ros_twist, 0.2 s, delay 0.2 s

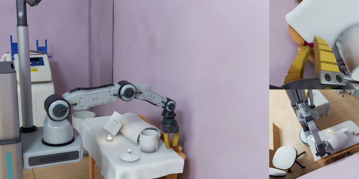R 670 19 806, 11 0 -99, -93 35 -10, 21. Camera -176 -1486 1584, 37 89 -26, 93 -38 3

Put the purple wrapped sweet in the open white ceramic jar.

twist: {linear: {x: 0.002, y: 0.003, z: 0.149}, angular: {x: -0.08, y: -0.73, z: 0.44}}
gripper: {position: 0.017}
